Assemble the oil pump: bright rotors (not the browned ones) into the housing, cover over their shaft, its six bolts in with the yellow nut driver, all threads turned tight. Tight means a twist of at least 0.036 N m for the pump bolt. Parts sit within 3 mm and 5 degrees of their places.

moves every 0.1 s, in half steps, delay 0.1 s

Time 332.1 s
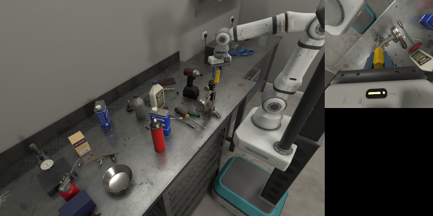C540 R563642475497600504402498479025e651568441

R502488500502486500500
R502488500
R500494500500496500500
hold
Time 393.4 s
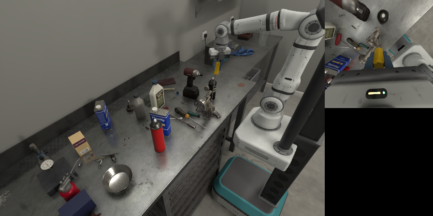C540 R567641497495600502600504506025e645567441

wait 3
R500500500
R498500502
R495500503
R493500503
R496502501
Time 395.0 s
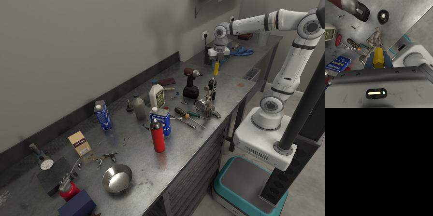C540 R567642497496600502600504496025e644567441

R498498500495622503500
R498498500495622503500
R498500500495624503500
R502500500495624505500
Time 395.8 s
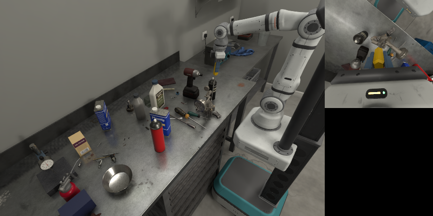C540 R567642497496600502483502401025e644567441

R496500501495624503500
R500500498497624505500
R502500498497624505500
R502500498497624505500
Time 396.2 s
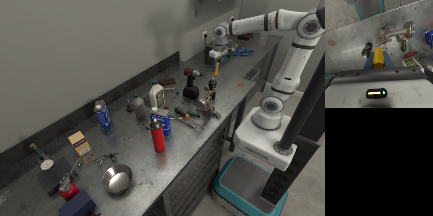C540 R566642497496600502414498448025e644567441

R502498502495624505500
R502498502495622505500
R497498503495622503500
R497498503495624503500
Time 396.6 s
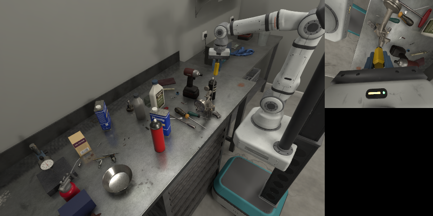C540 R567642497496600502405495531025e644567441

R497500503495624503500
R498500500497624503500
R500500500497624503500
R504500499497624505500
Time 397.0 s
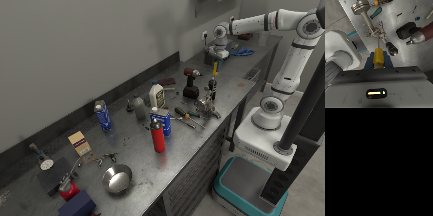C540 R566642497496600502462497592025e643567442

R504498501497616505500
R498492498500576502500
R498488502500522500500
R497490503502456498500
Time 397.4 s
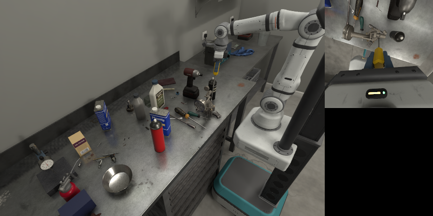C540 R567641497495600503534499594025e644567441

R504496499504406499500
R502498498505378497500
R498500498505372495500
R498500500505372495500
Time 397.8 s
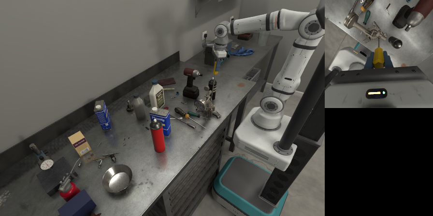C540 R567640497495600503483496599025e645567441

R502500500505374497500
R502498498505374497500
R502498500505372497500
R502500502505372497500
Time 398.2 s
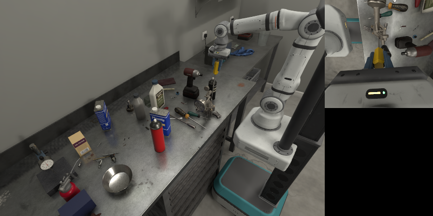C540 R567640497496600503408495540025e644567441

R502500500505372497500
R502498502505372497500
R502498498507372497500
R502500498507372497500
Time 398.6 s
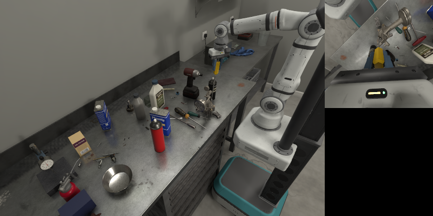C540 R567640497496600502411497454025e644567441

R503500497507372497500
R498498500505372495500
R496498501505372495500
R502500502505372497500
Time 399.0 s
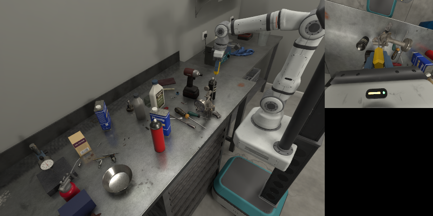C540 R567640496496600503469501405025e645567441

R502500500505372497500
R503498497507372497500
R500498498507372497500
R500500500505372497500
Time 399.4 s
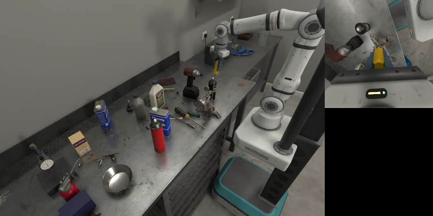C540 R567640497496600503555504416025e645567441

R502500502505372497500
R498500502505372497500
R496500499505380497500
R501500496504422499500
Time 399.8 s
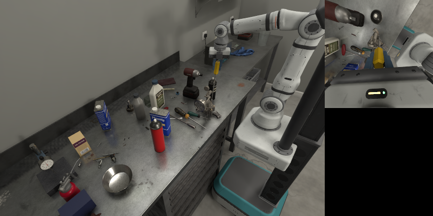C540 R567640497496600502600504501025e644567441

R502500498502466500500
R502500500
hold
hold
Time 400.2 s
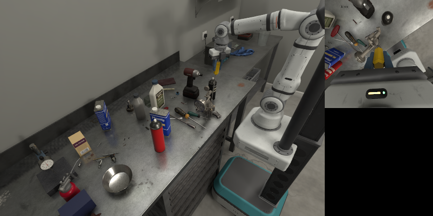C540 R568640496495600503597504525025e645567440

hold
R502498498
hold
hold
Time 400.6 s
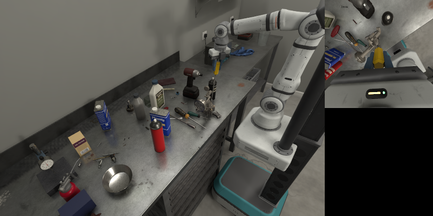C540 R567641496496600503597504525025e645567440

R503500503500492500500
R505500505500484500500
R503500503500486500500
R498500500
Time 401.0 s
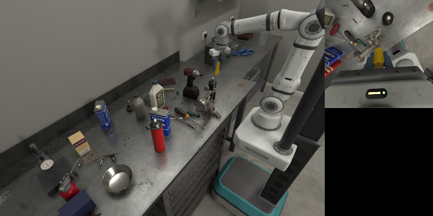C540 R568641497495600502595504530025e645568440

hold
hold
hold
hold
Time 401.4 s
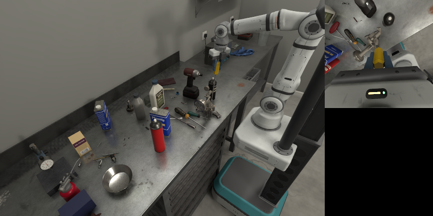C540 R568641497495600502594504533025e645567440

R500500500
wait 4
R498500502
R496500501
R494500501
R494500501
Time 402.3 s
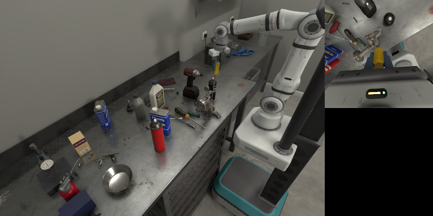C540 R567641497496600502594503533025e644567441

R494502501
R498504502
R502506500
hold
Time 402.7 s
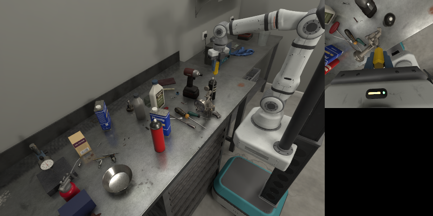C540 R567641497496600502594503533025e643567442

hold
R500506500
hold
hold
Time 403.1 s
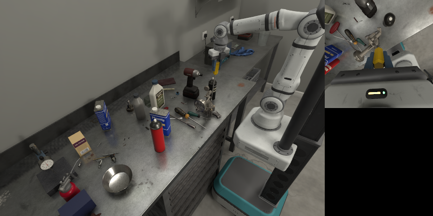C540 R567641497496600502594503533025e644567441

R500502500
R502496500
R504496501
R508496500
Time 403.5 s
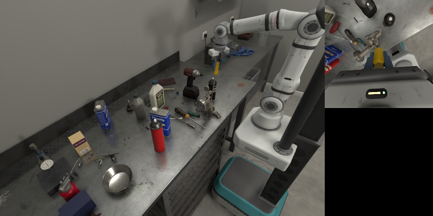C540 R567641497496600502594503533025e644567441

hold
R500500500
hold
R498500500
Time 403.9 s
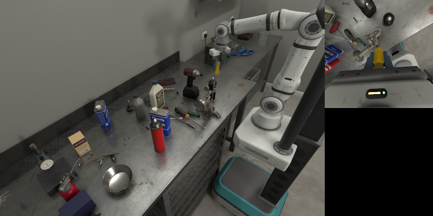C540 R568641497495600502594504533025e645567440

hold
hold
hold
R497498497500488498500
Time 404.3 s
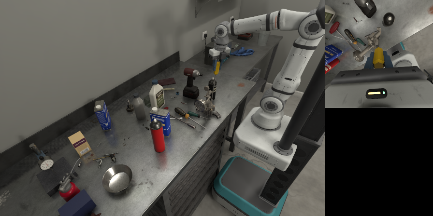C540 R568641497495600502594504533025e645567441

R497498497500478498500
R502500492502472500500
R502500492502474500500
R500500498500484500500
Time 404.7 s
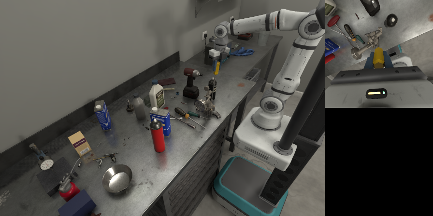C540 R567641496496600503589503546025e645567441

R497500505
hold
hold
R501498494502500500500
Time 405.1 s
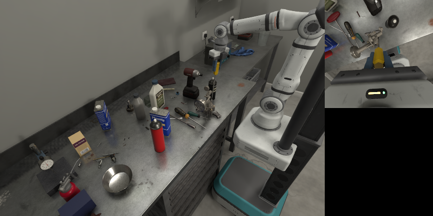C540 R567641496496600502586503550025e644567441

R501500496
hold
hold
hold
R498498502
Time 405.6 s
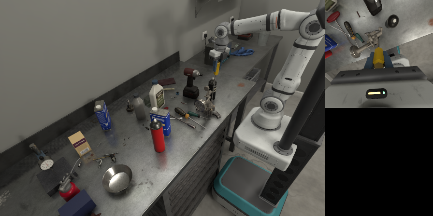C540 R567641496496600503586502550025e645568440

hold
R498500502
R500502502
R499502504
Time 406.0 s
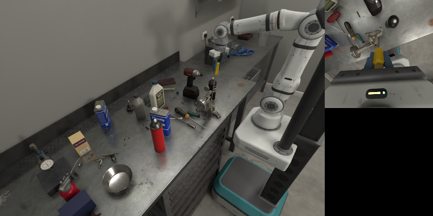C540 R567641496496600503586502550025e645567441

R497500505
R496502507500498500500
R497502505
R500504502
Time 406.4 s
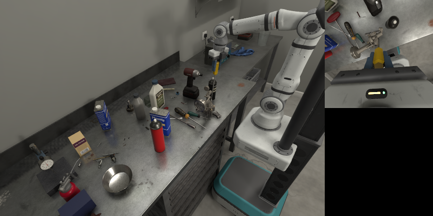C540 R566641497496600502586503551025e644567441

R502506498
hold
hold
hold
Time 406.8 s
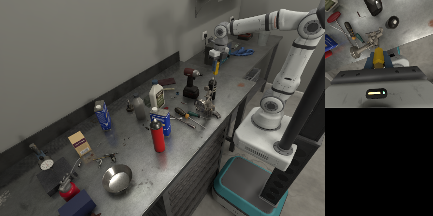C540 R567641497495600502586503551025e644567441

R498500500
R500496498
R501494496
R504496493
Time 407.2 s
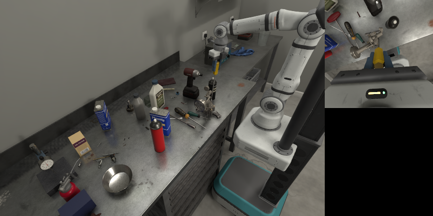C540 R567641497496600502586502551025e644567441

hold
R500500500
R499500504
hold
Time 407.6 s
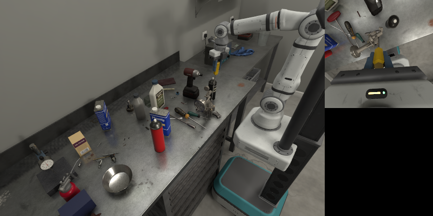C540 R567641496496600502586502551025e645567441

hold
hold
hold
R500498498500514500500
R502498502498528500500
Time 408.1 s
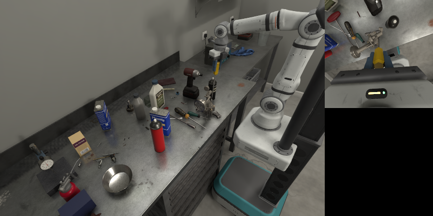C540 R567641496496600502586503551025e644567441

R505498503498536502500
R505500505498534502500
R500500500500522500500
R497500497
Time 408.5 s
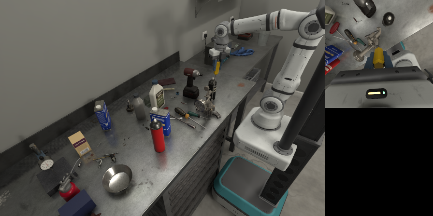C540 R568641497495600502596504529025e645567440

hold
R498500500
R500500500
hold
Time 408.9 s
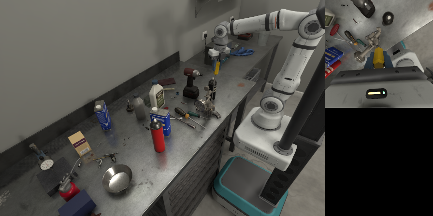C540 R567641497496600502596503528025e644567441

hold
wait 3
R498500502
hold
R496502501
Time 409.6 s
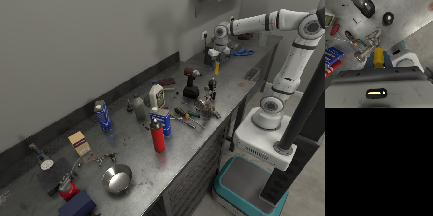C540 R567641497496600502596503528025e644567441

R496500501
R494500501
R494500501
R498504500
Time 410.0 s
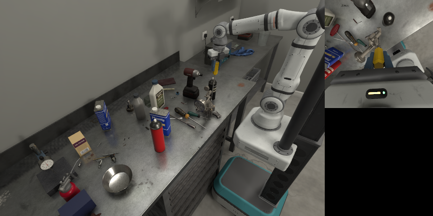C540 R566641497497600502596503528025e643567442

hold
R507502497501500504500
hold
hold
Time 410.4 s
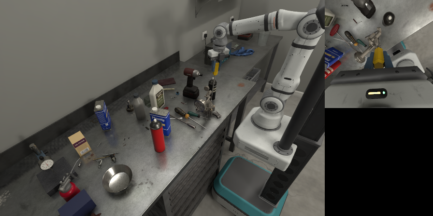C540 R567642497496600503596503528025e644567442

hold
hold
hold
R498500500498548502500
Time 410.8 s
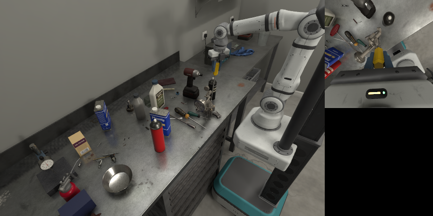C540 R567642497496600503596503528025e644567441

R500500500495596503500
R502500502493622505500
R502498502493624505500
R496498501493624503500
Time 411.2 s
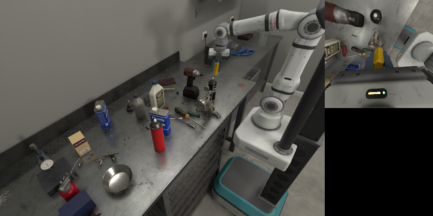C540 R567642497495600502594505466025e644567441

R497498497495624503500
R500500498495624505500
R500500500495624505500
R498500500495624505500
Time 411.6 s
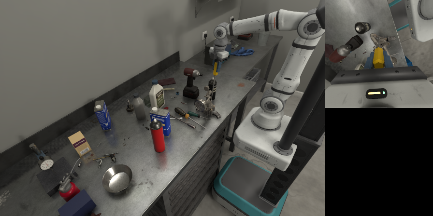C540 R567642497496600503525504403025e644567441

R498500498495624505500
R500498500495626505500
R500498502495626505500
R499498504493624505500
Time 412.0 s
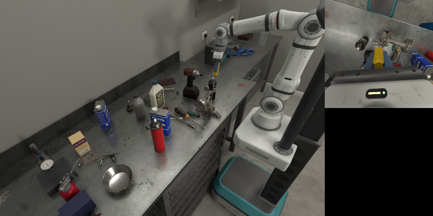C540 R567642497496600503451500413025e644567441

R500500500495624505500
R502500502495624505500
R497500497497616503500
R500500500497576503500
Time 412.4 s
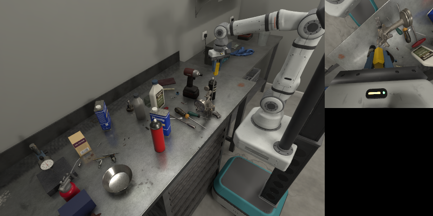C540 R567642497496600502402496480025e644567441

R498498500500532502500
R500498502
hold
hold
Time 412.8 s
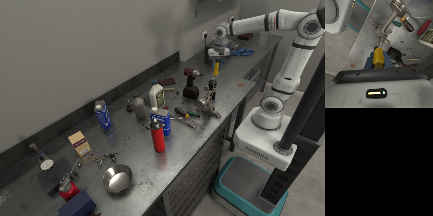C540 R567642497496600502400496504025e644567441

hold
R500500498502516502500
R498500502500532502500
R502500500499540504500
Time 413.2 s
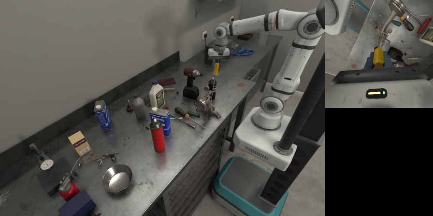C540 R567642497496600502401496510025e644567441

R502500500499540504500
R498500500500542502500
R498500500500538502500
R498500502500526502500
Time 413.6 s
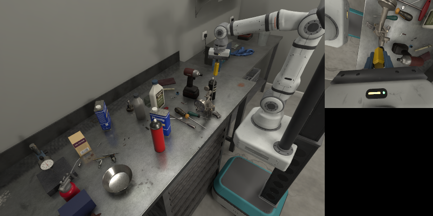C540 R567642497496600502408495538025e644567441

hold
R500500500
hold
hold
R502500500502494502500
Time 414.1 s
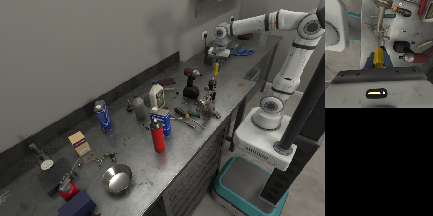C540 R567642497496600502411495545025e644567441

R496498499502490500500
R498492500502486500500
R497486503500486500500
R499488504
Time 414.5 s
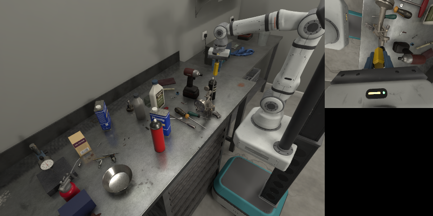C540 R566642496496600503408495539025e644567441

hold
R502500500
hold
hold
